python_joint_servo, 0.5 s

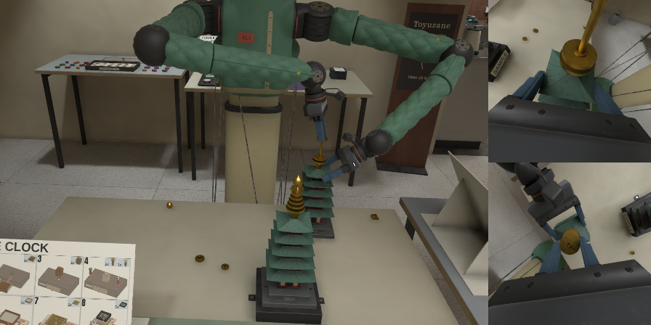R joints 89 10 -102 116 74 -67 36, 535 235 375, 8 25 -97, 95 -30 0, 37. L joints 68 73 -105 119 130 -33 -87, 535 257 237, -2 -81 -58, -100 3 0, 92. Torso joints 841. Base. Camera 1816 -12 889, -90 -1 -44, -2 100 3
right.servo_j([1.554, 0.180, -1.776, 2.020, 1.300, -1.170, 0.629])
right.gripper.move(0.037)
left.servo_j([1.181, 1.277, -1.832, 2.078, 2.270, -0.580, -1.519])
left.gripper.move(0.092)
torso.move(0.841)
base.move(0.000, 0.000, 0.000)

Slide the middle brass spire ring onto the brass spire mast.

right.servo_j([1.539, 0.179, -1.788, 2.016, 1.278, -1.163, 0.632])
right.gripper.move(0.026)
left.servo_j([1.181, 1.276, -1.832, 2.077, 2.273, -0.582, -1.519])
left.gripper.move(0.087)
